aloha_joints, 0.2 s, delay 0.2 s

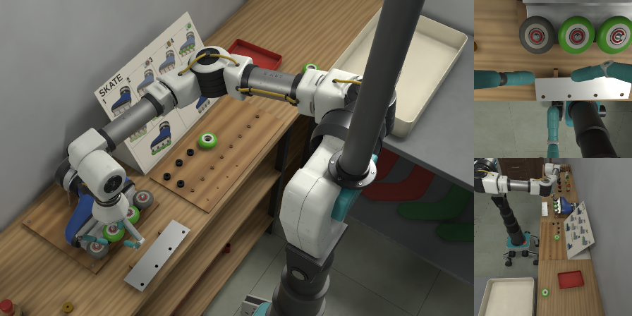R joints 79 -1 -94 76 -100 84 18, 442 188 121, 0 0 -100, -51 -86 0, 49, tips 0 -31 174, 28 16 179, -25 15 171. Torso joints 445. Base. Camera -178 689 1487, 30 -52 -80, -84 -55 4
[1.380, -0.014, -1.639, 1.327, -1.747, 1.460, 0.322, 0.28, 0.000, -0.031, 0.174, 0.028, 0.016, 0.179, -0.025, 0.015, 0.171, 0.445, 0.000, 0.000, 0.000]

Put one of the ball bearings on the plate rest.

[1.381, -0.025, -1.636, 1.295, -1.745, 1.458, 0.300, 0.19, 0.000, -0.021, 0.168, 0.019, 0.011, 0.168, -0.019, 0.011, 0.168, 0.445, 0.000, 0.000, 0.000]
